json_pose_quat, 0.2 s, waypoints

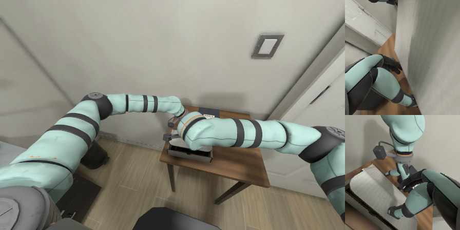R 425 45 953, 1 0 -100, 100 6 1, 46, tips 13 10 104, 18 69 106, 3 68 105. L 533 52 840, 1 0 -100, -14 99 0, 68, tips 12 1 105, 18 -80 105, 3 -80 105. Base. Camera 153 26 1353, 67 23 -71, 28 -96 -4
{"right": {"position": [0.425, 0.045, 0.953], "rotation": [0.005, 0.687, 0.727, 0.002], "gripper": 0.046, "thumb": [0.013, 0.010, 0.104], "index": [0.018, 0.069, 0.106], "middle": [0.003, 0.068, 0.105]}, "left": {"position": [0.533, 0.052, 0.840], "rotation": [0.002, -0.068, 0.998, -0.001], "gripper": 0.068, "thumb": [0.012, 0.001, 0.105], "index": [0.018, -0.080, 0.105], "middle": [0.003, -0.080, 0.105]}, "base": [0.000, 0.000, 0.000]}

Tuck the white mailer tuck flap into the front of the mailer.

{"right": {"position": [0.428, 0.045, 0.948], "rotation": [0.008, 0.687, 0.727, 0.006], "gripper": 0.036, "thumb": [0.013, 0.017, 0.104], "index": [0.018, 0.064, 0.106], "middle": [0.003, 0.065, 0.105]}}
